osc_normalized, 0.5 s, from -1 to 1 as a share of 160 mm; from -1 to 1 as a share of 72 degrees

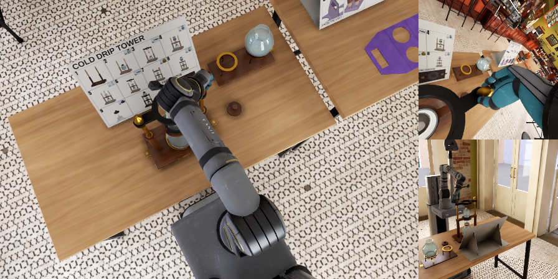R 453 -73 376, 0 1 -100, 44 -90 -1, 17, tips 12 25 104, 20 54 105, 3 55 105. Base. Camera 136 74 1210, 21 -12 -97, -48 -88 0

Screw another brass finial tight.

[0.009, -0.011, -0.001, 0.001, -0.002, -0.655, 0.95, 0.000, 0.000, 0.000, 0.000, 0.000, 0.000, 0.000, 0.000, 0.000, 0.000, 0.000, 0.000]
